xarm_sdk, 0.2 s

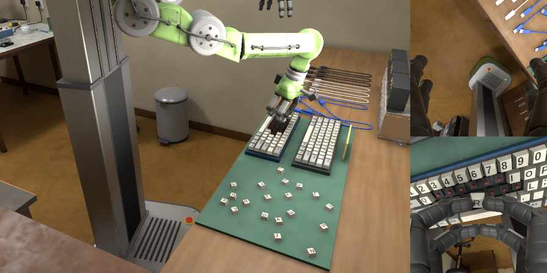R 474 55 866, -21 10 -97, -47 -88 1, 9, tips 18 -13 131, 18 12 131, -18 6 129, -18 -6 129. L 425 477 1115, 0 0 -100, 56 -83 0, 126, tips 18 74 147, 18 -74 147, -18 -74 147, -18 74 147. Base. Camera 429 -938 1378, -17 84 -52, 98 20 0
right.set_servo_cartesian([473.5, 54.7, 865.6, 179.3, 13.2, -28.2])
right.set_gripper_position(61)
right.move_thumb(18.4, -12.9, 131.2)
right.move_index(18.4, 12.1, 131.4)
right.move_middle(-18.4, 6.4, 129.5)
right.move_ring(-18.4, -6.4, 129.5)
left.set_servo_cartesian([424.7, 476.5, 1115.4, 179.9, -0.1, 34.4])
left.set_gripper_position(850)
left.move_thumb(18.4, 74.0, 146.6)
left.move_index(18.4, -74.1, 146.5)
left.move_middle(-18.4, -74.1, 146.5)
left.move_ring(-18.4, 74.1, 146.5)
base.move(0.0, 0.0, 0.0)

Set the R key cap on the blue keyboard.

right.set_servo_cartesian([477.7, 64.4, 863.2, 179.1, 13.4, -21.9])
right.set_gripper_position(0)
right.move_thumb(18.4, -8.9, 129.0)
right.move_index(18.4, 5.9, 127.7)
right.move_middle(-18.4, 4.0, 128.0)
right.move_ring(-18.4, -4.0, 128.0)
left.set_servo_cartesian([424.4, 476.2, 1115.6, 179.9, -0.1, 34.4])
base.move(-0.2, 0.0, 0.0)
